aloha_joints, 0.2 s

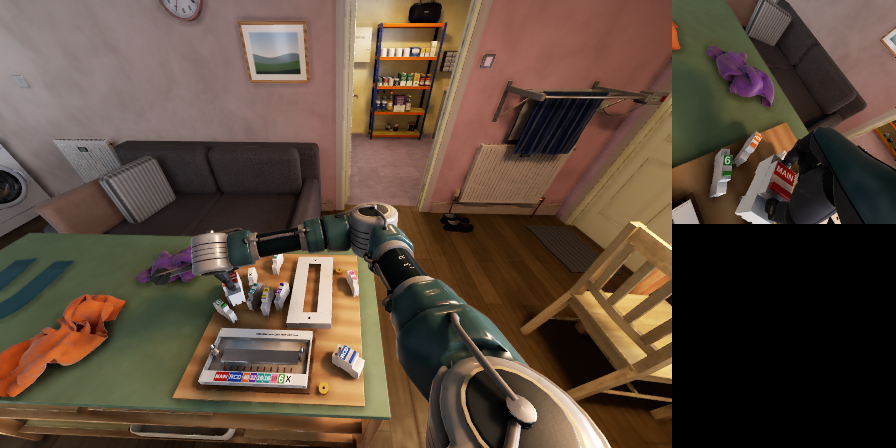R joints 77 34 -86 99 41 -82 78, 609 -77 982, -1 -4 -100, 98 -20 0, 23, tips 15 20 124, 15 71 125, 6 45 63, -10 42 57, -22 41 51. Torso joints 759. Base. Camera 121 -58 1493, 61 -49 -63, -63 -78 0
[1.336, 0.596, -1.501, 1.722, 0.723, -1.431, 1.365, 0.24, 0.015, 0.020, 0.124, 0.015, 0.071, 0.125, 0.006, 0.045, 0.063, -0.010, 0.042, 0.057, -0.022, 0.041, 0.051, 0.759, 0.000, 0.000, 0.000]

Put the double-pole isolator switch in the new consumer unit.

[1.336, 0.482, -1.528, 1.804, 0.723, -1.697, 1.685, 0.08, 0.018, 0.044, 0.118, 0.018, 0.048, 0.119, 0.006, 0.044, 0.063, -0.010, 0.043, 0.056, -0.021, 0.041, 0.052, 0.760, 0.000, 0.000, 0.000]
